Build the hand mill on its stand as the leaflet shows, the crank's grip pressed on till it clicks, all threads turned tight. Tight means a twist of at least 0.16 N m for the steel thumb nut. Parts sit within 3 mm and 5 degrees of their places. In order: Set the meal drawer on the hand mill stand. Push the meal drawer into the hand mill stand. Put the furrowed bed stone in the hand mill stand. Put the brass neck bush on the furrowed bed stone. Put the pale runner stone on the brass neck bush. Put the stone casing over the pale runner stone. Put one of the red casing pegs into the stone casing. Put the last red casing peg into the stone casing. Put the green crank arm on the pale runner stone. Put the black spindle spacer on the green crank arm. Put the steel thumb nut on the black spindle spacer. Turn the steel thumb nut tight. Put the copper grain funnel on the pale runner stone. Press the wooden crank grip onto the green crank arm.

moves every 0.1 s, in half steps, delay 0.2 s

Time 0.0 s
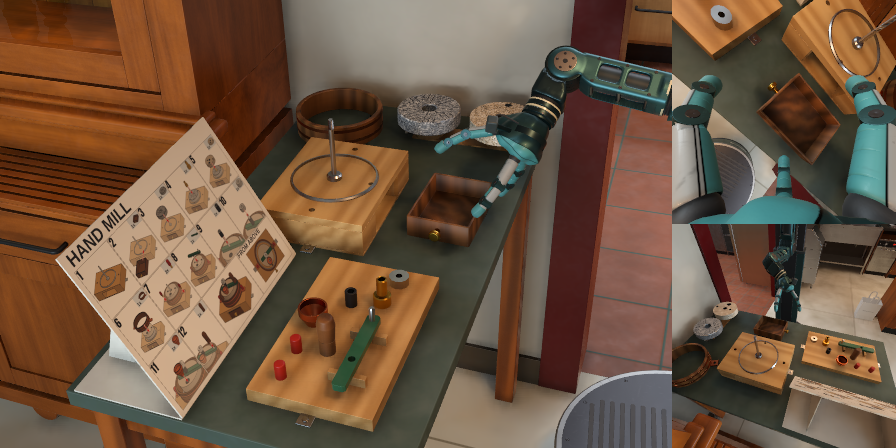C534 R550713593435576504503497600148t500416653i573542653m427542653e649668583

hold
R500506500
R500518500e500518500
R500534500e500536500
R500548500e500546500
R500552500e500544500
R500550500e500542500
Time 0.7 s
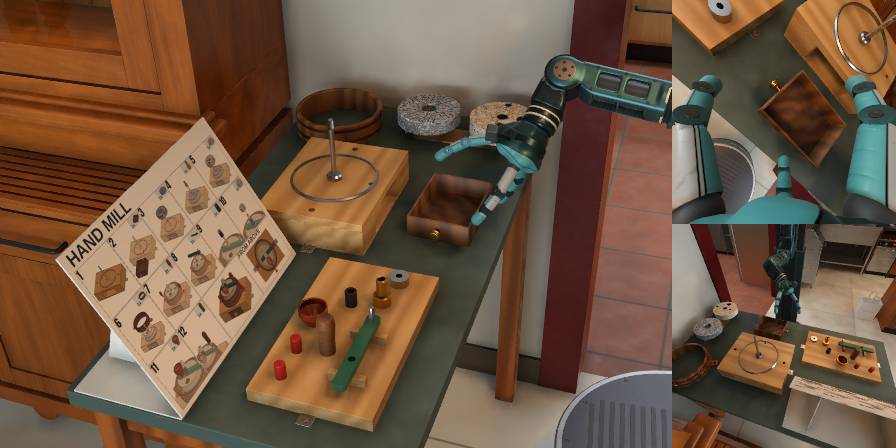C534 R550718593435576504503497600148t500416653i573542653m427542653e649671583

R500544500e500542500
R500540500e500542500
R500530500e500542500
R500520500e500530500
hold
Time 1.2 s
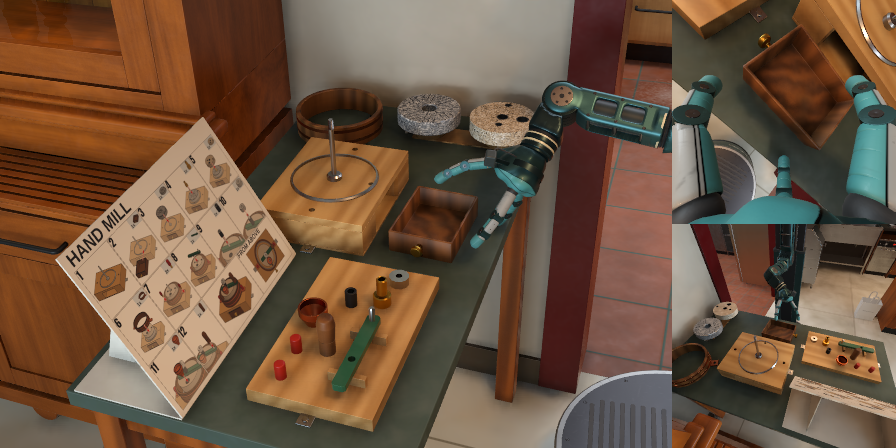C534 R550729593435576505503497600148t500416653i573542653m428541653e649683583

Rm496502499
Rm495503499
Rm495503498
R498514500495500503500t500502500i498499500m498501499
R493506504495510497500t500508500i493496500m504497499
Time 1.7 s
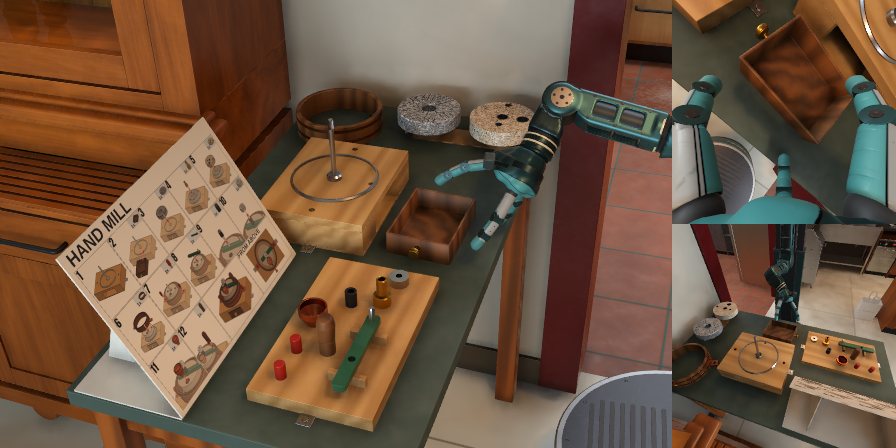C534 R551729594436577506504495600148t500416653i573542653m430541654e649687583

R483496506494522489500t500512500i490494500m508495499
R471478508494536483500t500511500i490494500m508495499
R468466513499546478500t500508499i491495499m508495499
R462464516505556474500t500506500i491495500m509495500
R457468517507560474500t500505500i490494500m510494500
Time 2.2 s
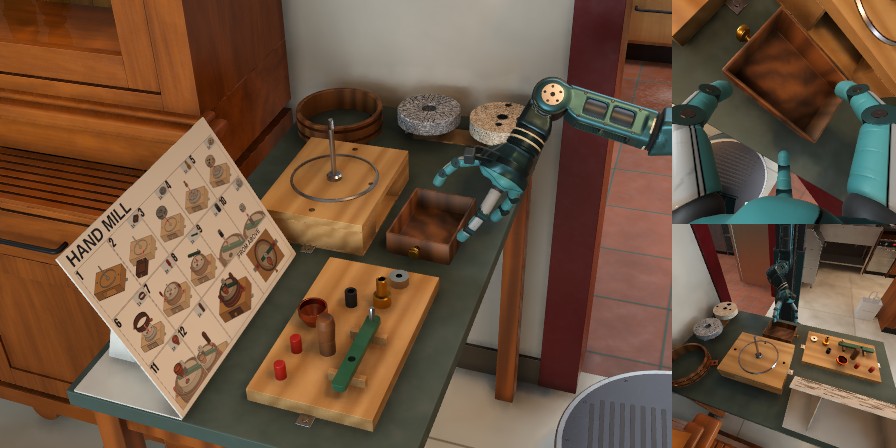C534 R547727595447583516522496597126t500428653i562536653m438536653e646687584

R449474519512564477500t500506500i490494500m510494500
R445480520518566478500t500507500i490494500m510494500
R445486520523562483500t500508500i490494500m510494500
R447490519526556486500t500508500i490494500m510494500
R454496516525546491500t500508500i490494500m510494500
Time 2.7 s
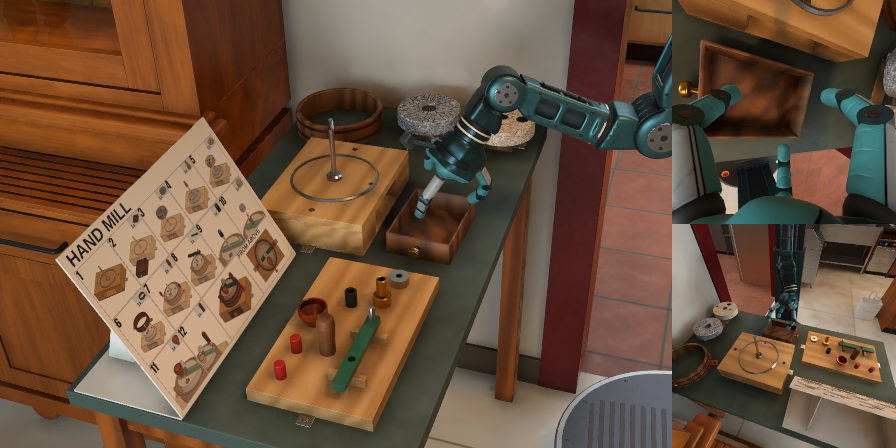C534 R535720601483588545568477570098t500438652i547527653m452528653e624684586

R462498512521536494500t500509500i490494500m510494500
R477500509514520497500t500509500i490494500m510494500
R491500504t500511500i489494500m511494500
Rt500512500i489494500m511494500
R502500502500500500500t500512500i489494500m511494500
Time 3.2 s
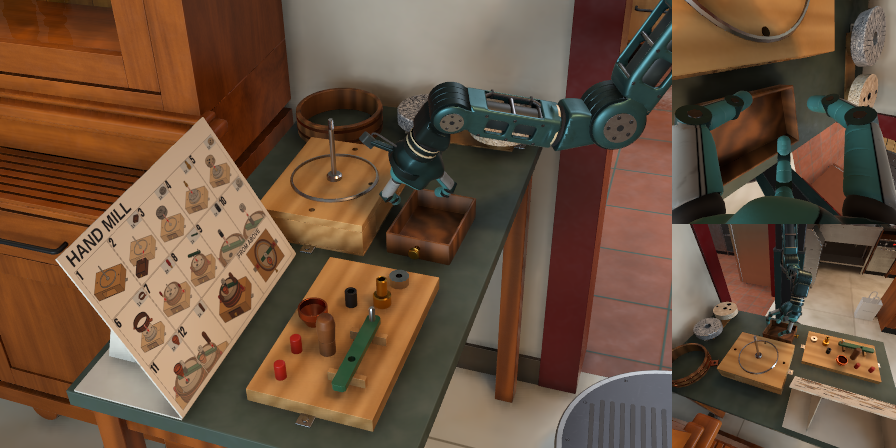C534 R526719605506578562583462540064t500453653i531518653m468518653e603676582

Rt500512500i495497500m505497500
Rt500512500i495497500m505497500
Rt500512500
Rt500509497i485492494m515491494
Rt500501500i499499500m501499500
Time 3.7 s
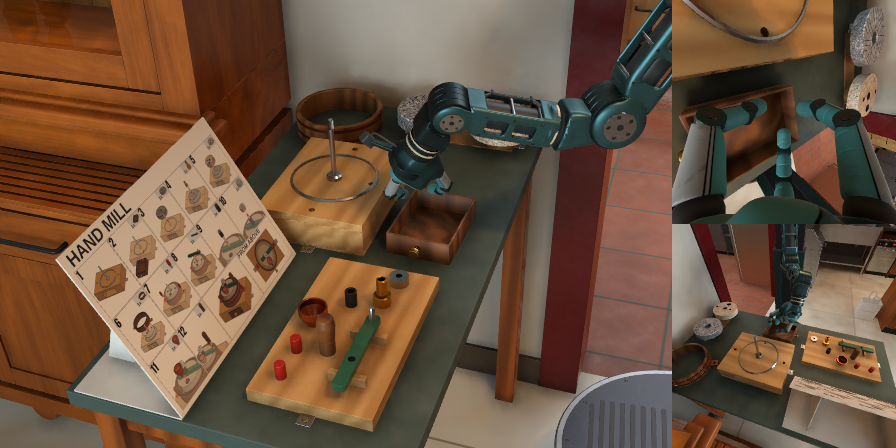C534 R526719605506578562584462540038t500470653i522513653m478513653e603676582

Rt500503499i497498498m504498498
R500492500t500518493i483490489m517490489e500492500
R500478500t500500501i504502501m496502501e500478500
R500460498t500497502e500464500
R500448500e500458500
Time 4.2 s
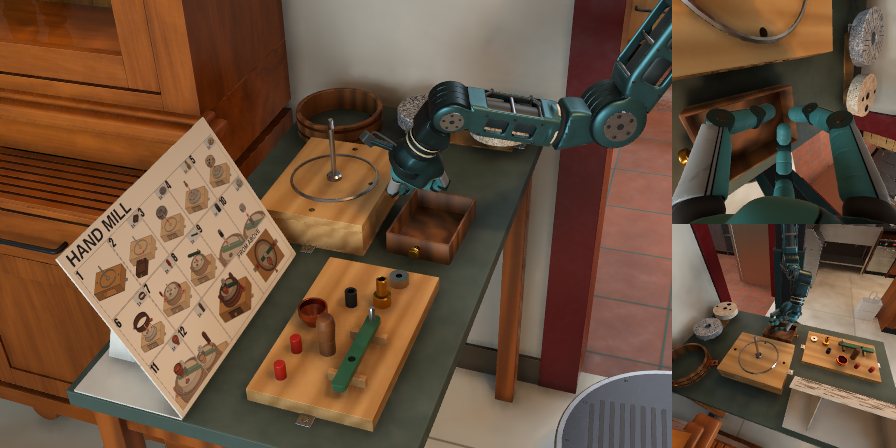C534 R526718605506578562583462540007t500484649i509505647m492505647e603676582

R500446500e498456500
R500454500e500456500
R500460500e500456500
R500460500e500456500
R500464500e502458500
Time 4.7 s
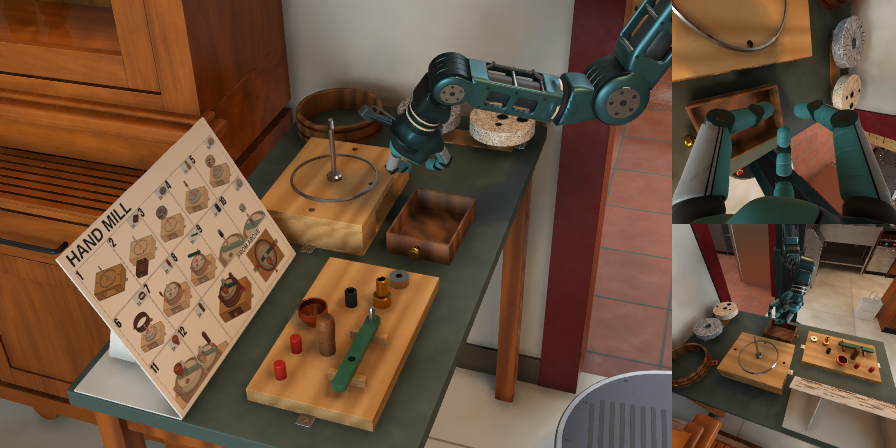C534 R526705605506578562584462540030t500476652i520511652m480511652e603665582

R500478500e502466500
hold
hold
hold
hold
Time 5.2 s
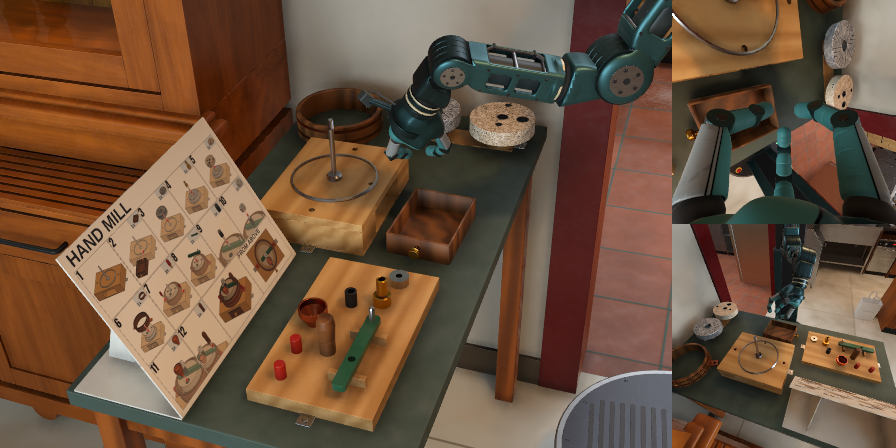C534 R526700605506578562583462540030t500476652i520512652m480512652e603656582

R502500502
R516504509497494496500
R534510517494488491500
R550514524491482486500
R563520526490478480500
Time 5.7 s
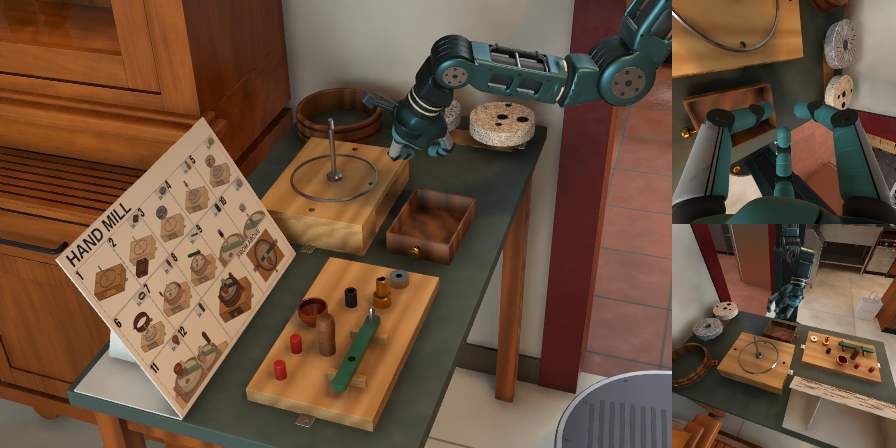C534 R528700606506579561582461543030t500476652i520512652m480512652e604657582

R573524528490474473500
R579528528491472467500
R585530527490470461500
R589532526489468457500
R591532524488468453500
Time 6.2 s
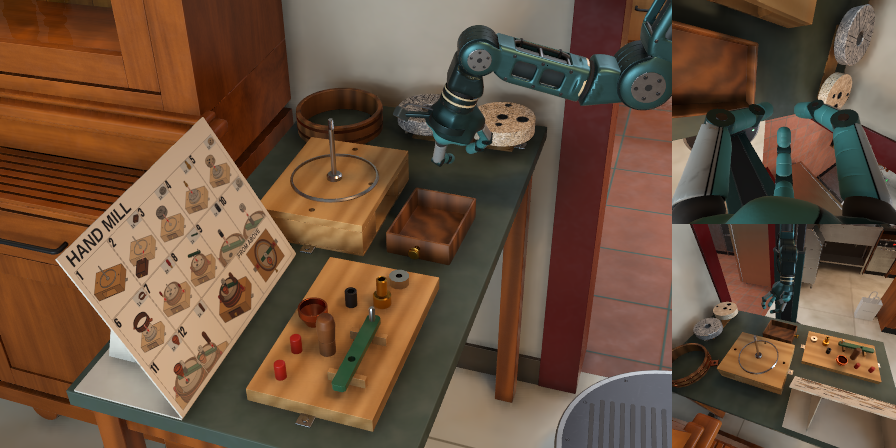C534 R547706613511582556560449562030t500476652i520512652m480512652e615662587

R586532521488470453500
R556520513492482469500
R521506504498494488500
R502500500
hold
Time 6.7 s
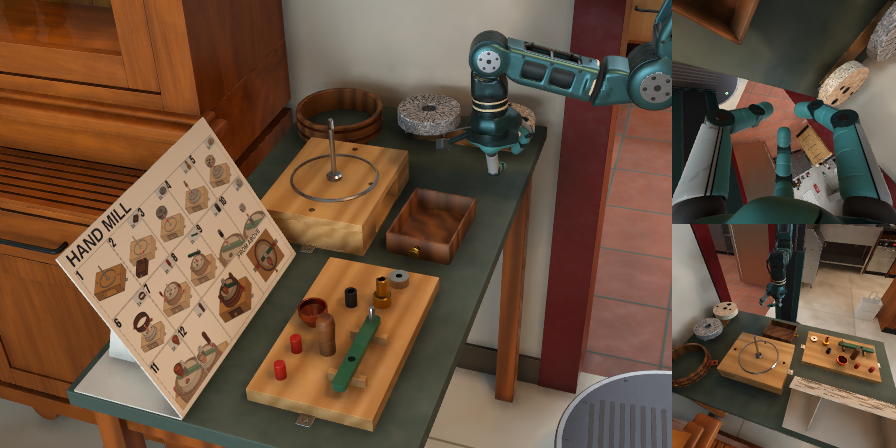C534 R566713618526581553524442578030t500476652i520512652m480512652e620664589

B500500501
B502500509
B506500524
B510500542
B514501557
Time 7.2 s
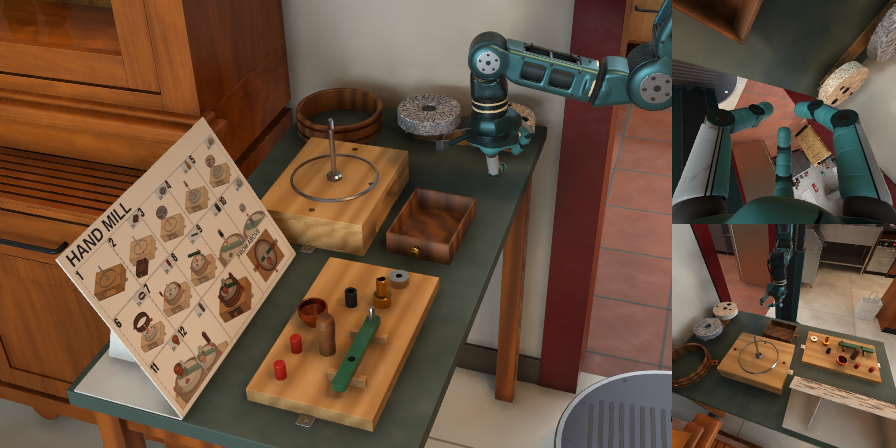C534 R565713616525581553523441578030t500476652i520512652m480512652e620663589

R495502497 B516501566
B518501570
B517501569
B516501564
R502498500 B513501553
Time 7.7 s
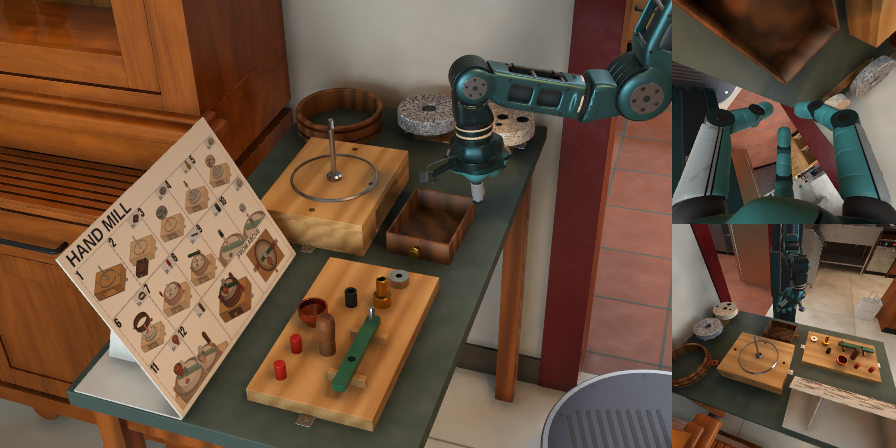C534 R552713595513581558506441581030t500476652i520512652m480512652e612663581

B509500538
B505500521
hold
R503500505
R501500504
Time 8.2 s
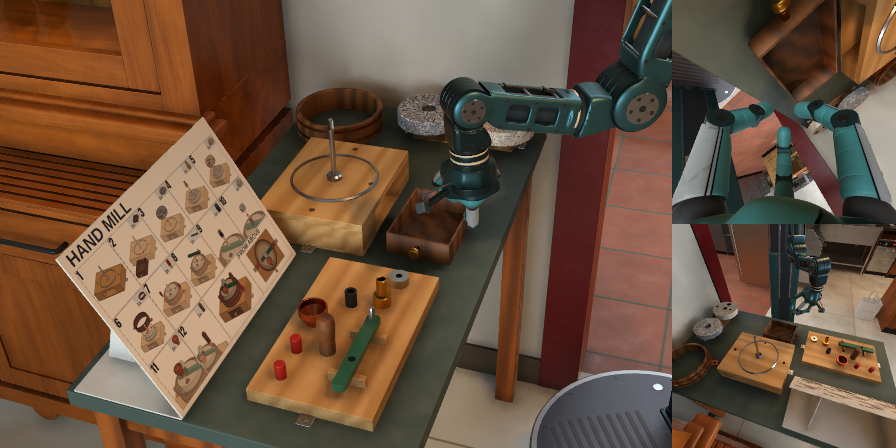C534 R546713579505581559494441581030t500476652i520512652m480512652e606663573

hold
hold
hold
R495510503499500494500
R494520509500500488500
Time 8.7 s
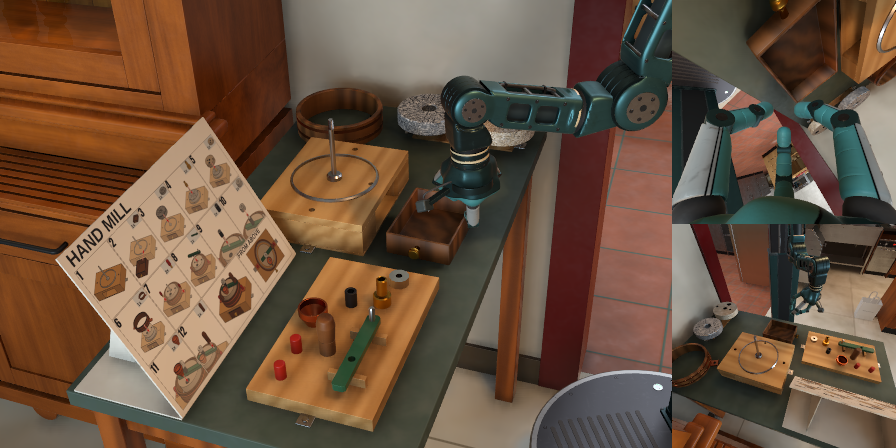C534 R546713580505581559494441581030t500476652i520512652m480512652e607663573

R489534516500500480500
R485544518499500473500
R483554517497502473500
R485558516498500477500
R494556509498500486500
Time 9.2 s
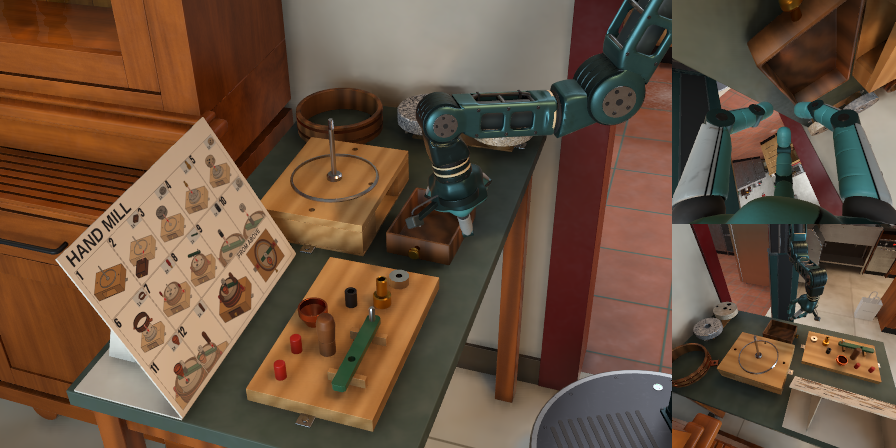C534 R544721583518579558485443581030t500476652i520512652m480512652e598660573

R502550502
R504540501
R502528500
R498516500
R498506500
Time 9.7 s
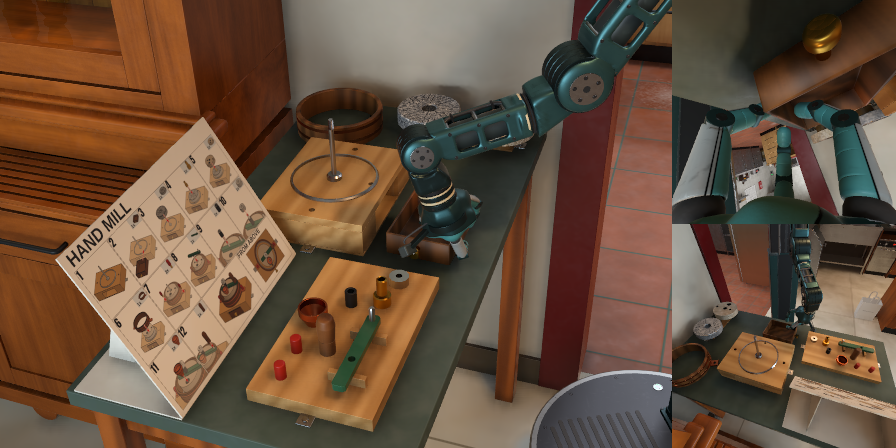C534 R543734585526577558480446582030t500476652i520512652m480512652e586654573

hold
hold
hold
hold
Rt500503500i498499500m502499500
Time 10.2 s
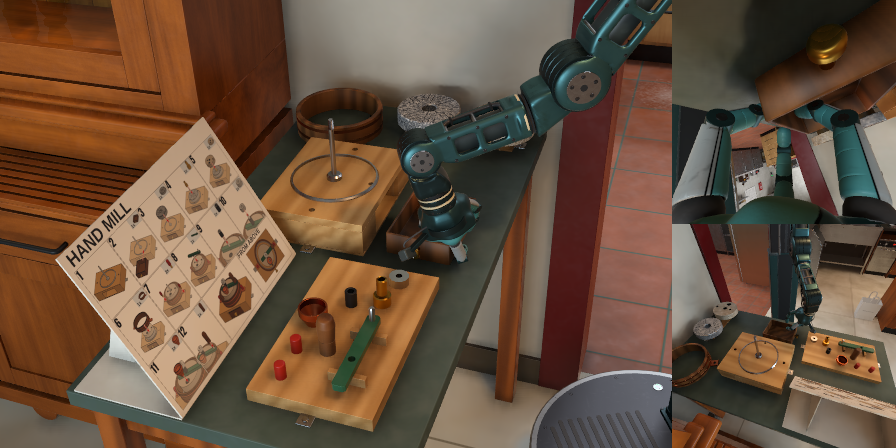C534 R543735585525578558480446582030t500476652i520512652m480512652e585654573

Rt500505500i497498500m504498500
Rt500505500
Rt500505500i496498500m504498500
Rt500505500i496498500m504498500
Rt500505500m504498500
Rt500505500i496498500m504498500
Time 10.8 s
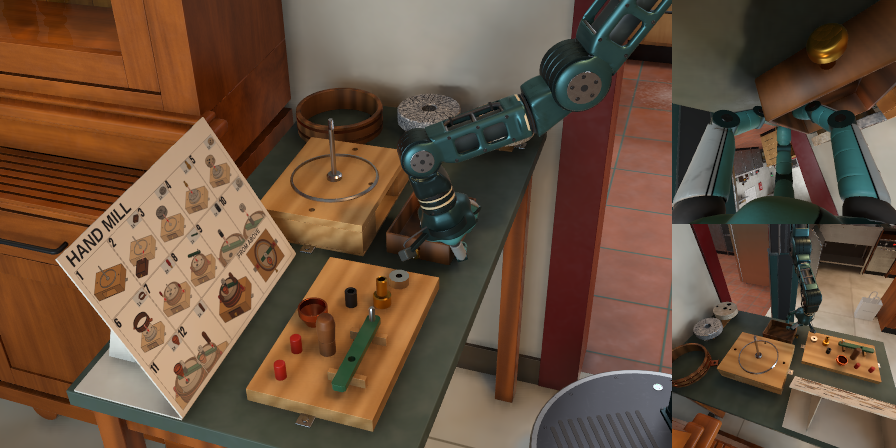C534 R543735585525578558480446582020t500482652i516510652m484509652e585654573

Rt500505500i496498500m504498500
Rt500501500i496498500m504498500
Rt500499500i496498500m504498500
Ri501500500m504498500
Rm505497500
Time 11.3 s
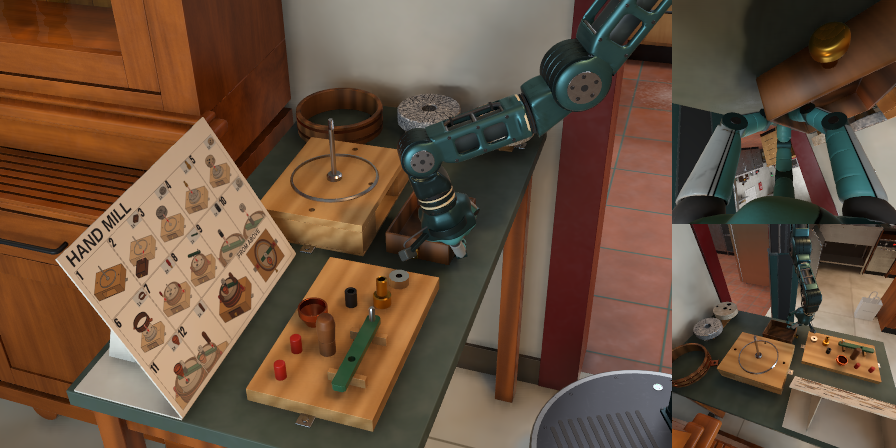C534 R543735585525578558480446582009t500488653i512507653m489506652e585654573

hold
Rm505497500
Rt500512494i485491491m514492490
R500498500502500500500t500523486i471483479m526485477
R502484500506496503500t500529480i463479468m533481465
R504470503509490506500t500525482m532481467
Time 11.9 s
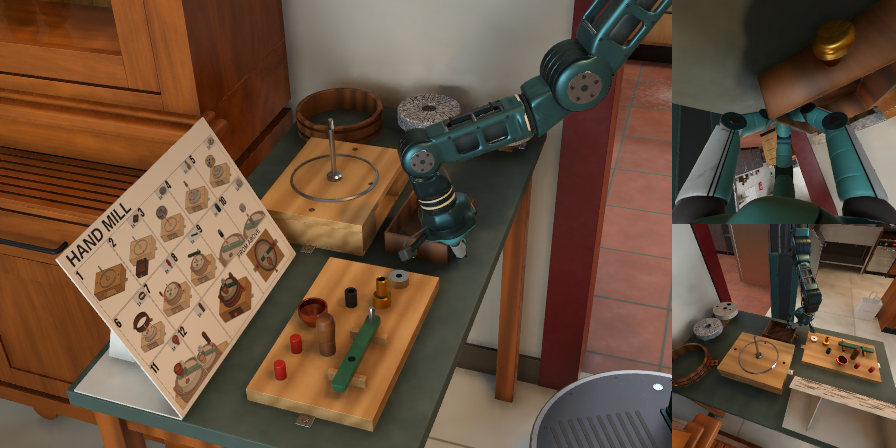C534 R543735585525578558481445581001t500492650i511507652m495503651e585654573

R511472508507478505500
R520480516506468503500
R523490520504464503500t500523484
R522496524502462502500
R520500526502462500500
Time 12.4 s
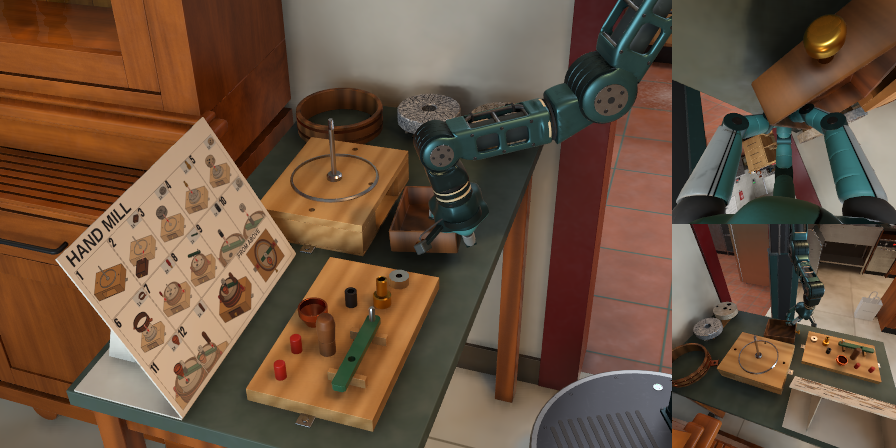C534 R545730587511575565469441574000t500494649i511506651m495503651e595659573

R520500526502462500500
R518500525502462500500
R520500526500462500500
R520500526500462500500
R520502526502462500500
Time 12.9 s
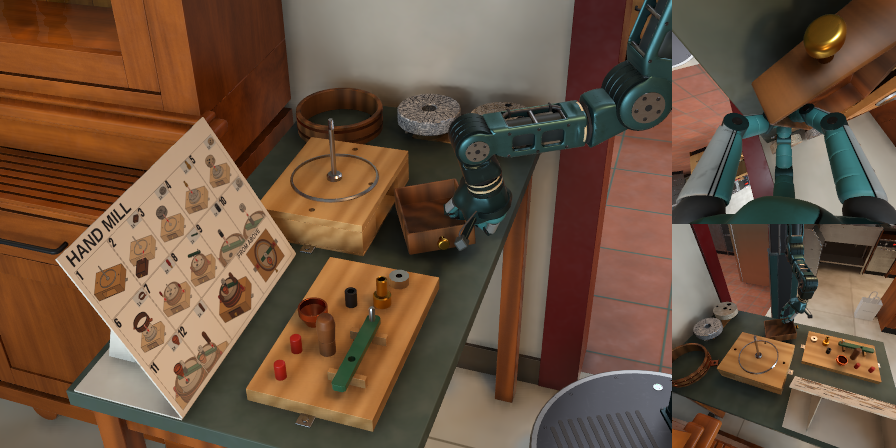C534 R550730595486575564443441557000t500494649i511506651m495503651e613665576

R518502527502462500500
R515502529502460500500
R511500528500460500500
R509500530500462500500
R505502531502462502500
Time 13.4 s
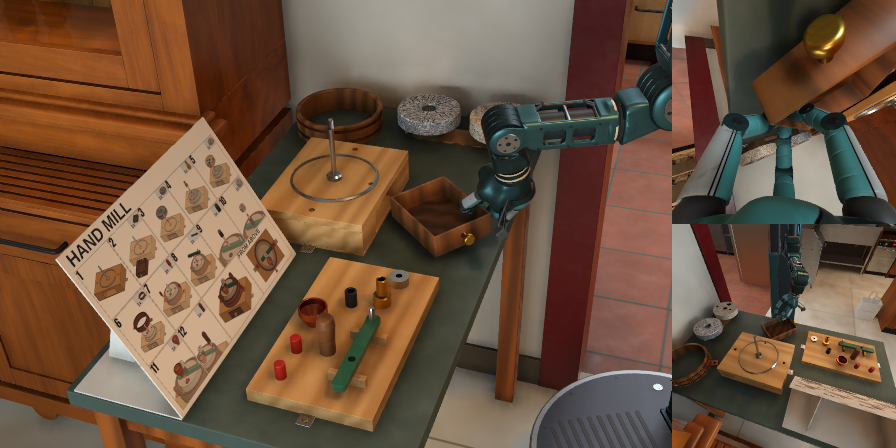C534 R553730601466575557428441536000t500494649i511506651m495503651e624667578

R501504531502462502500
R497504530500462500500
R494502532500462500500
R493504531500462500500
R491504531500462500500
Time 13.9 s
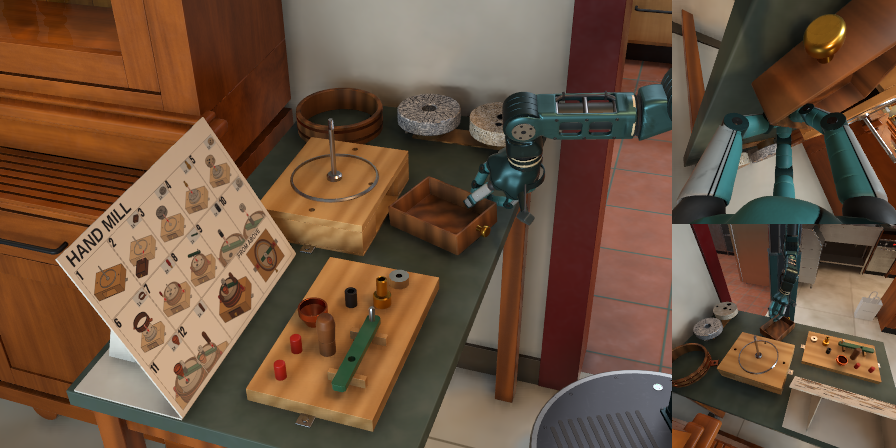C534 R553731609449575542420441509000t500494649i511506651m495503651e633667578

R489504529500462500500
R487504528502464502500
R488504522502470502500
R493502515500480500500
R497500508500490500500
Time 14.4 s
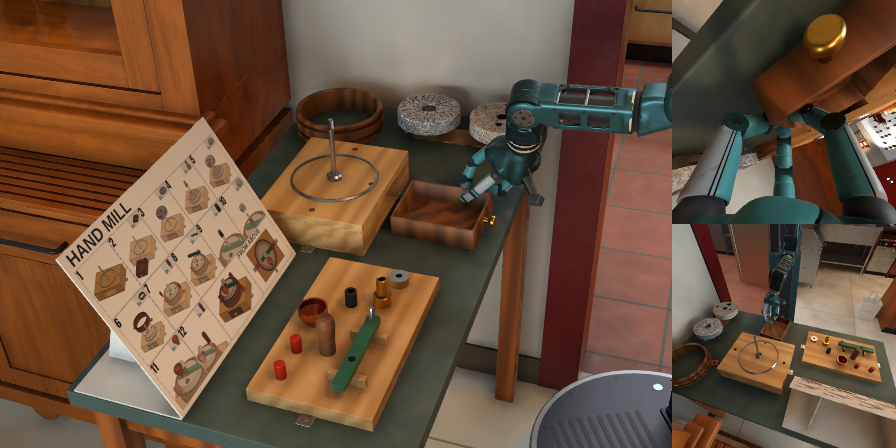C534 R550733616438575523422440482000t500494649i511506651m495503651e633667577

R500500502
hold
hold
hold
R498500502495502503500
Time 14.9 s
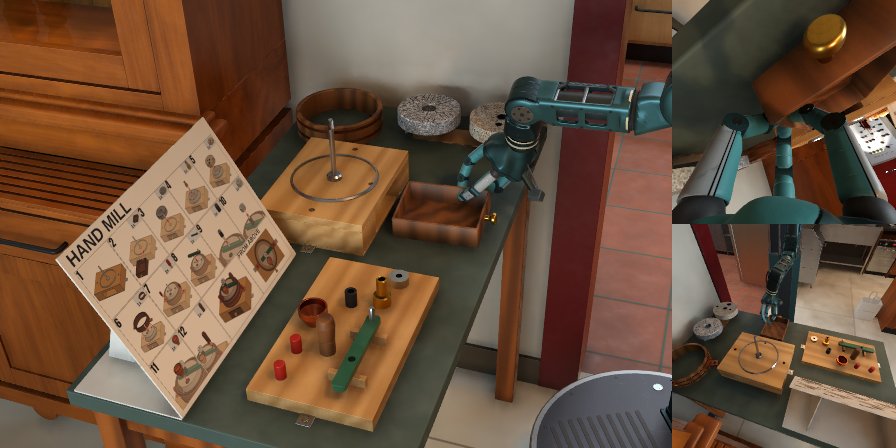C534 R549733618436575519423440477000t500494649i511506651m495503651e632667577

R495502505491504505500
R495502507489506506500
R497502506489506504500
R498502502493504503500
hold
hold
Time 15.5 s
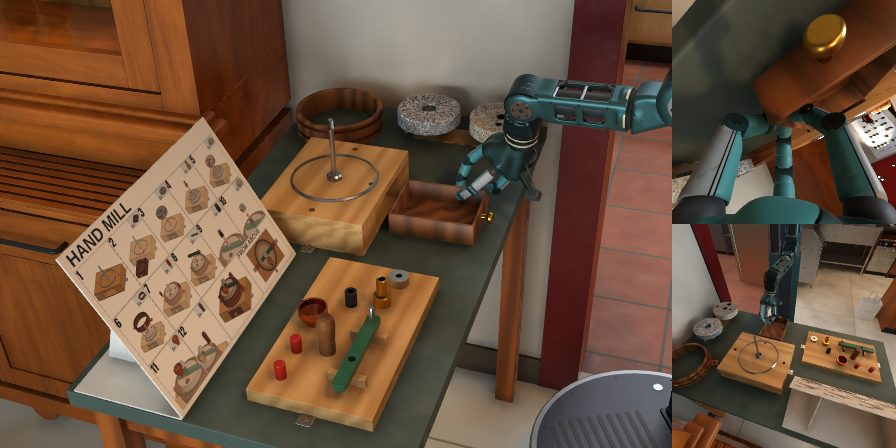C534 R548734619435574516424437484000t500494649i511506651m495503651e631667578

R500498500
hold
hold
R493498505500502502500
R484498507
R478498508
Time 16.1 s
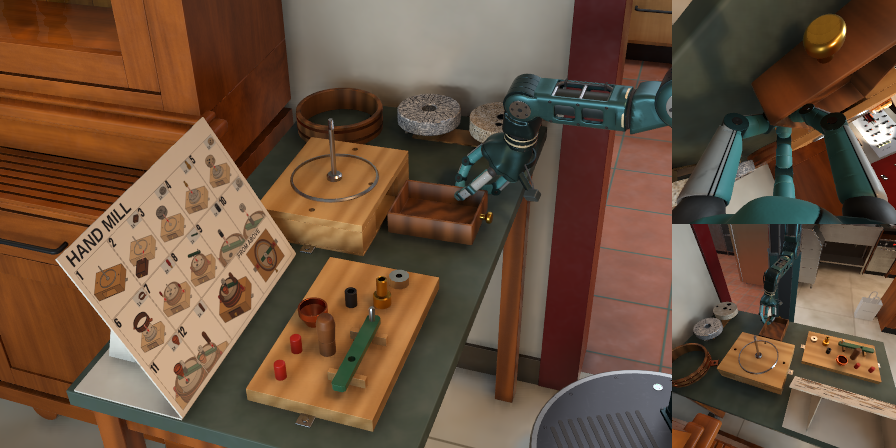C534 R548734619434574516425436485000t500494649i511506651m495503651e631667578

R478498508498500502500
R478498508
R481498507
R485496505
hold
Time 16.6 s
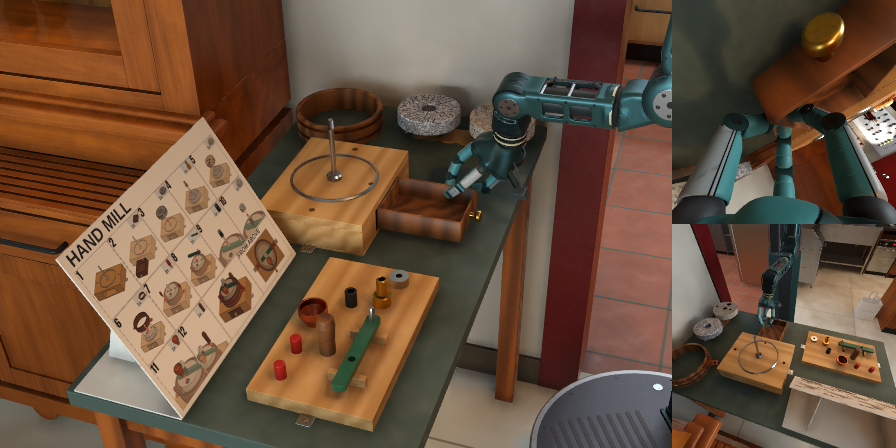C534 R544734621434574516425436486000t500494649i511506651m496503651e627667580

R485496505
hold
R487496504m532482468
R496494501
R504494499
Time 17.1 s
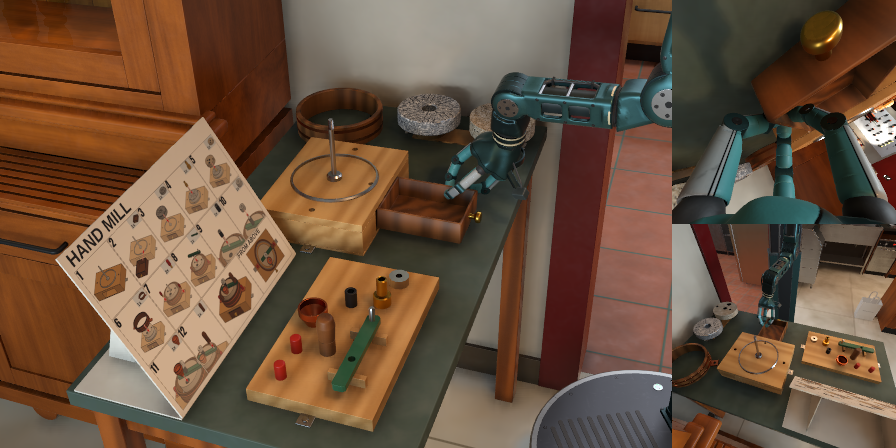C534 R543734621434574516424436486000t500494649i511506651m496503651e626667581

R513496494
R522500490
R526500490
R524498492
R515498495
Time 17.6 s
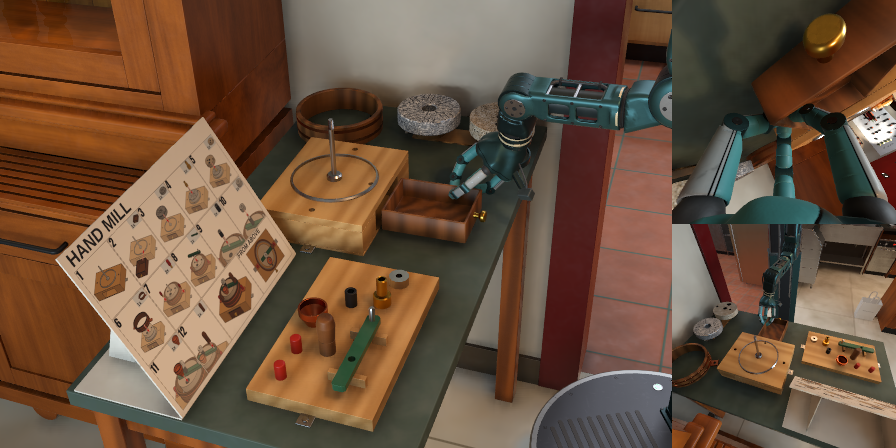C534 R547733619434573516425435486000t500494649i511506651m495503651e630667578

R507500497
hold
hold
hold
hold
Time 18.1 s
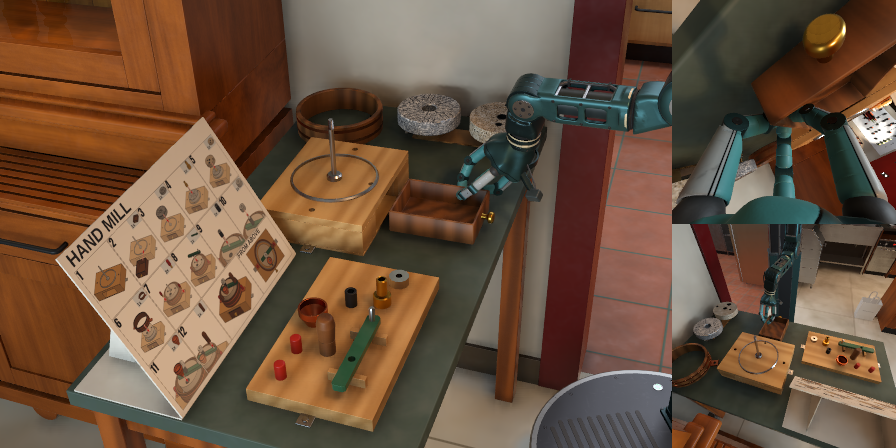C534 R549733619434573516425435486000t500494649i511506651m495503651e632667577

R493500503502500500500
R483500507
R476500510
R474498512
R474500510
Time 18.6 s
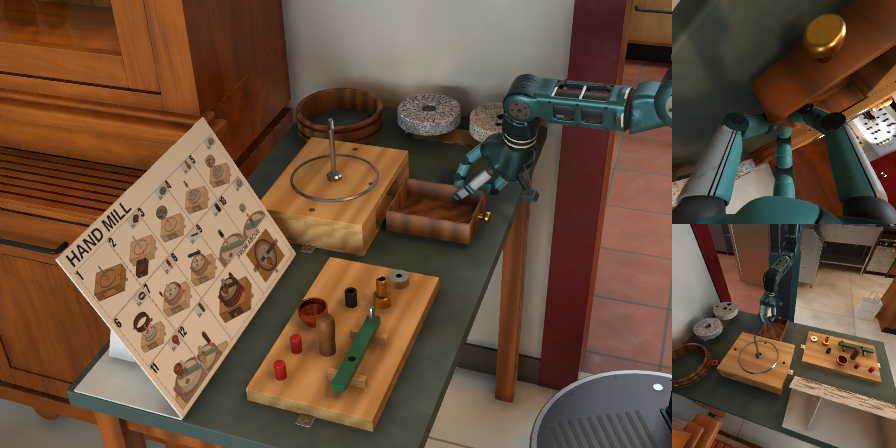C534 R547734619434573517425435485000t500494649i511506651m495503651e631667578

R478498508
R487498504
hold
R500500500
hold
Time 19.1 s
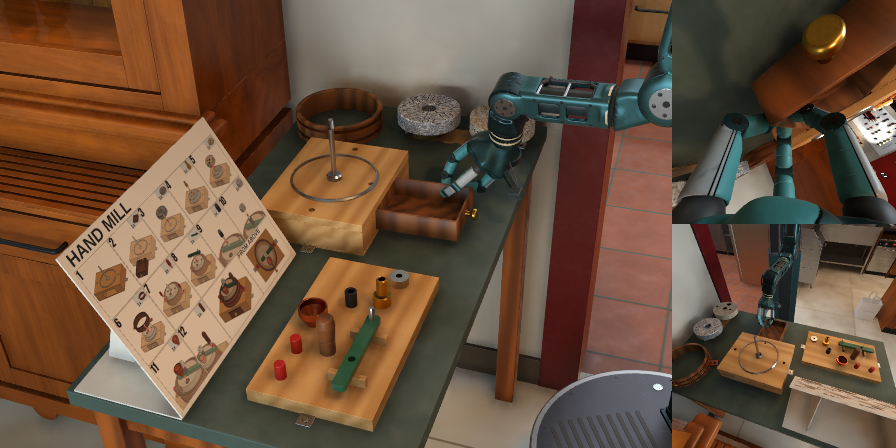C534 R541733621434573517425435485000t500494649i511506651m496503651e625667581

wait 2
R487500506
R470500511
R452498518
R444500521
R441500522
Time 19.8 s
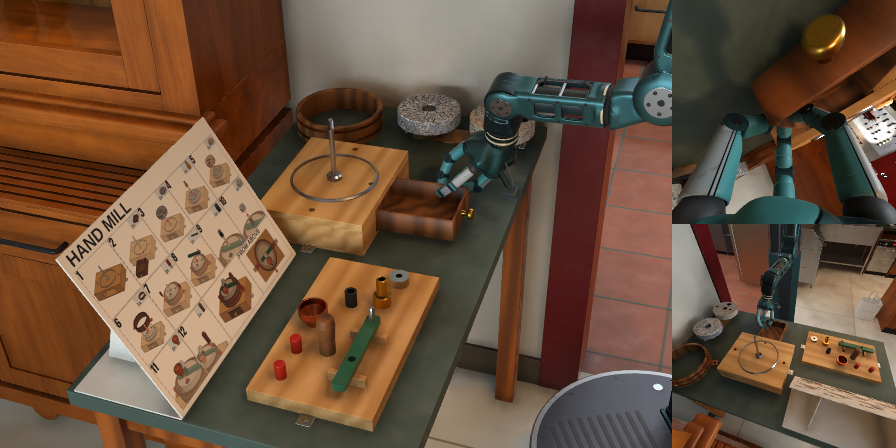C534 R539734623434573517425435485000t500494649i511506651m496503651e622666582

R448500519
R459500515
R472500511
R484500507
hold
